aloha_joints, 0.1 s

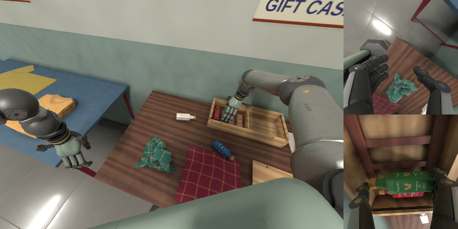R joints 85 45 -124 43 -55 31 -51, 613 -521 869, 7 14 -99, -86 52 1, 126, tips 0 -79 143, 23 74 146, 0 76 145, -23 75 146. L joints 123 58 -131 128 -70 6 -26, 410 301 1015, -1 0 -100, 100 -1 -1, 56, tips 0 38 145, 23 -36 146, 0 -36 146, -23 -36 146. Torso joints 811. Base. Head -12 50. Camera 131 -17 1533, 63 -13 -77, -21 -98 0
[2.145, 1.017, -2.289, 2.238, -1.228, 0.098, -0.449, 0.44, 0.000, 0.038, 0.145, 0.023, -0.036, 0.146, 0.000, -0.036, 0.146, -0.023, -0.036, 0.146, 1.492, 0.785, -2.163, 0.756, -0.953, 0.543, -0.882, 1.00, 0.000, -0.079, 0.143, 0.023, 0.074, 0.146, 0.000, 0.076, 0.145, -0.023, 0.075, 0.146, 0.811, 0.000, 0.000, 0.000, -0.210, 0.871]

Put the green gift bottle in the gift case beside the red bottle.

[2.145, 1.017, -2.289, 2.239, -1.228, 0.097, -0.449, 0.44, 0.000, 0.038, 0.145, 0.023, -0.036, 0.146, 0.000, -0.036, 0.146, -0.023, -0.036, 0.146, 1.458, 0.765, -2.165, 0.714, -0.928, 0.560, -0.884, 0.98, 0.000, -0.062, 0.149, 0.023, 0.069, 0.148, 0.000, 0.066, 0.149, -0.023, 0.070, 0.148, 0.811, 0.000, 0.000, 0.000, -0.210, 0.871]
